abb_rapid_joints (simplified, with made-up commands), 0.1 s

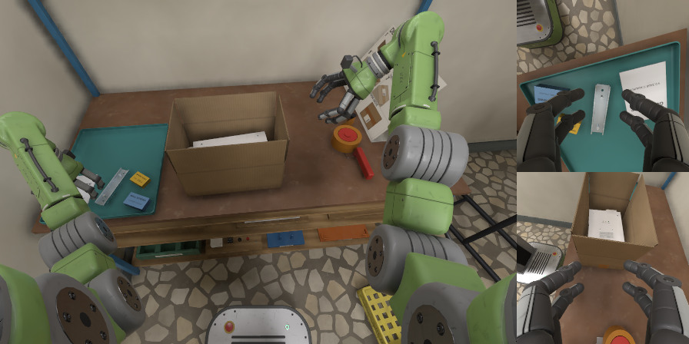R joints 15 44 54 8 105 -149 48, 640 -177 291, -2 66 -75, 97 19 14, 60, tips 19 -38 147, 18 38 146, -18 38 146, -18 -38 146. L joints 40 21 40 50 56 -143 -84, 484 536 99, 0 0 -100, 18 98 0, 53, tips 18 35 146, 18 -34 146, -18 -35 147, -18 35 146. Torso joints 662. Base. Head 0 55. Camera 107 3 737, 57 0 -82, 0 -100 0
T_ROB_R: MoveAbsJ [14.7,44.1,54.4,8.4,104.8,-149.3,48.0], v10, fine, tool0;
T_ROB_R: g_MoveTo 59.9;
T_ROB_R: Set_thumb [18.5,-38.0,146.5];
T_ROB_R: Set_index [18.4,38.0,146.3];
T_ROB_R: Set_middle [-18.4,37.9,146.3];
T_ROB_R: Set_ring [-18.4,-37.8,146.4];
T_ROB_L: MoveAbsJ [40.0,21.2,39.6,49.5,56.2,-142.9,-84.2], v10, fine, tool0;
T_ROB_L: g_MoveTo 53.0;
T_ROB_L: Set_thumb [18.5,34.5,146.3];
T_ROB_L: Set_index [18.4,-34.4,146.1];
T_ROB_L: Set_middle [-18.4,-34.9,146.5];
T_ROB_L: Set_ring [-18.4,34.6,146.2];
Set_torso [661.5];
Set_base [0.0,0.0,0.0];
Set_head [-0.1,55.0];

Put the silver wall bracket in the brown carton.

T_ROB_R: MoveAbsJ [15.0,43.4,55.5,8.1,105.3,-149.7,48.1], v200, fine, tool0;
T_ROB_R: Set_thumb [18.5,-38.2,146.5];
T_ROB_R: Set_index [18.4,38.2,146.1];
T_ROB_R: Set_middle [-18.4,38.1,146.2];
T_ROB_R: Set_ring [-18.4,-38.1,146.3];
T_ROB_L: MoveAbsJ [40.1,20.3,40.7,50.0,56.8,-143.7,-83.7], v400, fine, tool0;
T_ROB_L: g_MoveTo 53.5;
T_ROB_L: Set_thumb [18.4,35.4,146.5];
T_ROB_L: Set_index [18.4,-35.5,146.3];
T_ROB_L: Set_middle [-18.4,-35.6,146.4];
T_ROB_L: Set_ring [-18.4,35.6,146.4];
Set_base [14.1,19.3,-4.5];
